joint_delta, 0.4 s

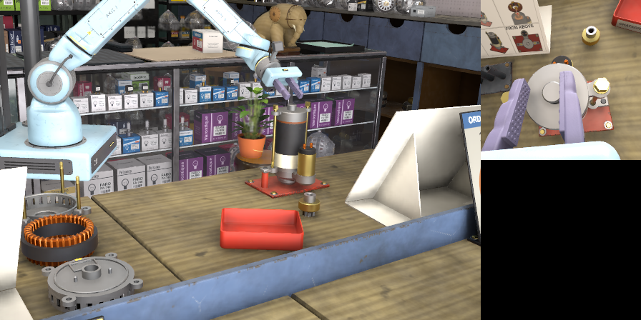R joints -12 39 -11 95 -93 50 -72, 698 -95 248, 49 -71 -50, -82 -58 1, 32. Torso joints 582. Base. Camera 615 -1600 527, -2 96 -29, 100 3 3

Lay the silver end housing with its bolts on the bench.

R497522495503485496536500 B500500500
